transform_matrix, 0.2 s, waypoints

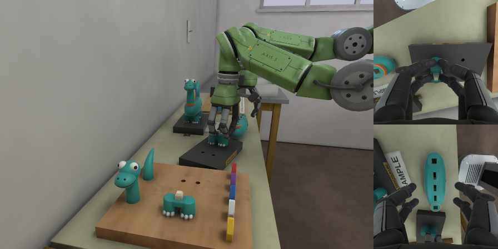R 503 -86 65, 0 0 -100, -100 -7 0, 77, tips 18 -47 147, 18 46 146, -18 46 146, -18 -46 146. L 508 108 43, 3 1 -100, 14 99 2, 0, tips 18 10 142, 18 -6 141, -18 -13 143, -18 15 143. Base. Camera 317 756 299, 41 -85 -33, -90 -44 1
right matrix: 0.067 -0.998 0.003 0.503 -0.998 -0.067 0.002 -0.086 -0.002 -0.003 -1.000 0.065; gripper: 0.077; thumb: 0.018 -0.047 0.147; index: 0.018 0.046 0.146; middle: -0.018 0.046 0.146; ring: -0.018 -0.046 0.146
left matrix: -0.990 0.136 0.025 0.508 0.137 0.991 0.013 0.108 -0.023 0.016 -1.000 0.043; gripper: 0.000; thumb: 0.018 0.010 0.142; index: 0.018 -0.006 0.141; middle: -0.018 -0.013 0.143; ring: -0.018 0.015 0.143
base: 0.000 0.000 0.000

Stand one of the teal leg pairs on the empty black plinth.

right matrix: 0.067 -0.998 0.002 0.504 -0.998 -0.067 0.002 -0.086 -0.001 -0.002 -1.000 0.064; thumb: 0.018 -0.046 0.147; index: 0.018 0.047 0.146; middle: -0.018 0.047 0.146; ring: -0.018 -0.047 0.146
left matrix: -0.990 0.139 0.009 0.506 0.139 0.990 0.013 0.109 -0.007 0.014 -1.000 0.035; thumb: 0.018 0.003 0.139; index: 0.018 0.005 0.135; middle: -0.018 0.007 0.135; ring: -0.018 -0.006 0.135
